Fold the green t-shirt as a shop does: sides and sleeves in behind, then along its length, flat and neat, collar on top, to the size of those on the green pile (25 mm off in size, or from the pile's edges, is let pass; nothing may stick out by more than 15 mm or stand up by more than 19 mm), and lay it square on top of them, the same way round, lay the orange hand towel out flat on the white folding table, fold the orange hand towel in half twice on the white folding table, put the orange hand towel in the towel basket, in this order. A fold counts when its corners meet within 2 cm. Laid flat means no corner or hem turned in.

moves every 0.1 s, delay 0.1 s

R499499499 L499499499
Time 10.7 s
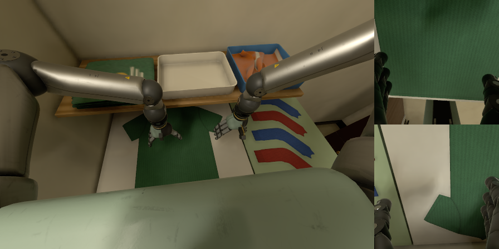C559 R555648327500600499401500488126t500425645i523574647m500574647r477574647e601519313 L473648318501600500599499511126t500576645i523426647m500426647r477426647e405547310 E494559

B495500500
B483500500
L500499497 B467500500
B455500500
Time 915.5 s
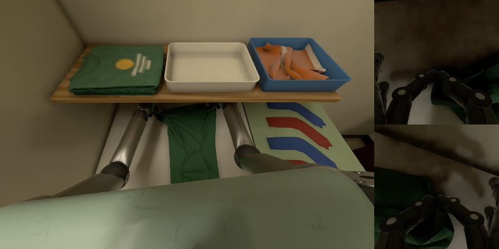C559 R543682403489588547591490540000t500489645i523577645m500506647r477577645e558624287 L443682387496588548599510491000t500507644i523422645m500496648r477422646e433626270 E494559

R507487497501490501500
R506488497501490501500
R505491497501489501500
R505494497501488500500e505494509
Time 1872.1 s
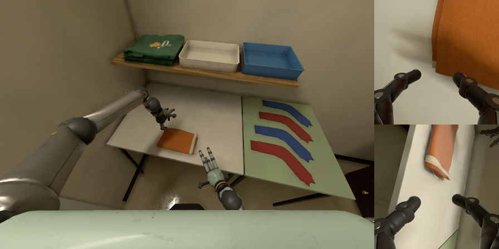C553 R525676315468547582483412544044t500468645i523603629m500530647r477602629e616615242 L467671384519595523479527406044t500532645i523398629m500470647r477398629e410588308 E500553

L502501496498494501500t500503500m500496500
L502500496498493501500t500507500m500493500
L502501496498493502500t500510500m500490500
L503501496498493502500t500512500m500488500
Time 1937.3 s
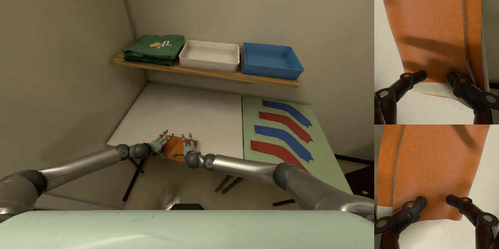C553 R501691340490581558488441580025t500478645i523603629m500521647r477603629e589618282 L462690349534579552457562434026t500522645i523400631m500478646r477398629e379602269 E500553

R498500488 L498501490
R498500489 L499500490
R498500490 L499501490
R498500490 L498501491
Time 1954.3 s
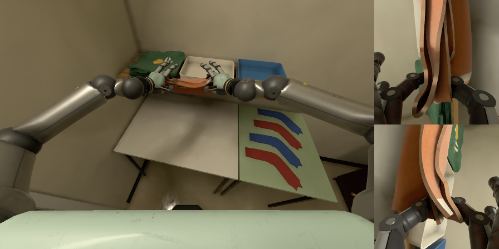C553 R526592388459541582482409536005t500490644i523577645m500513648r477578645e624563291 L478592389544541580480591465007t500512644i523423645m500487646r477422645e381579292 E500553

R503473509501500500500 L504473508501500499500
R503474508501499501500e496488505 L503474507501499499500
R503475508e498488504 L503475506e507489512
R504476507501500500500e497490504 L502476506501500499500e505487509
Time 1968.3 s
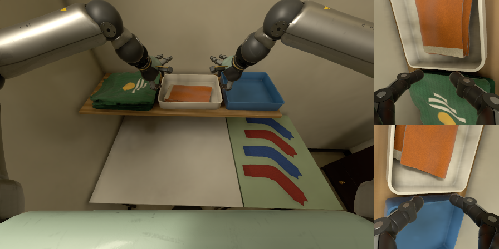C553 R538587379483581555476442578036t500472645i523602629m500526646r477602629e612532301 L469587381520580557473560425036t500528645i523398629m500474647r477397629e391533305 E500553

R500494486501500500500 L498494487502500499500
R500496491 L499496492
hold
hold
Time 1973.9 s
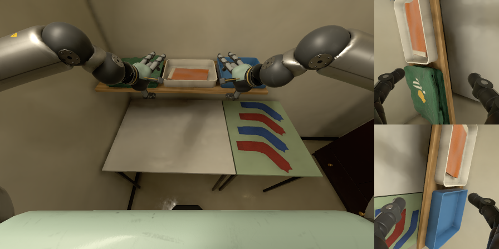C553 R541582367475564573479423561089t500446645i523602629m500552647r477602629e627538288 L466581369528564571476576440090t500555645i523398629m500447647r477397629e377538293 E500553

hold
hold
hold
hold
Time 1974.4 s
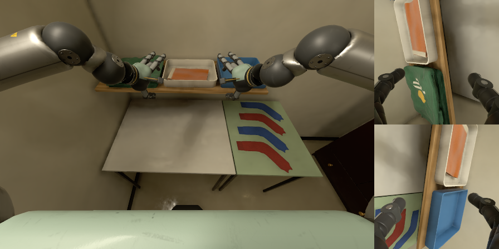C553 R541582367475564573479423561089t500446645i523602629m500552647r477602629e627538287 L466581368528565571476576440090t500555645i523398629m500447647r477397629e377538293 E500553

done
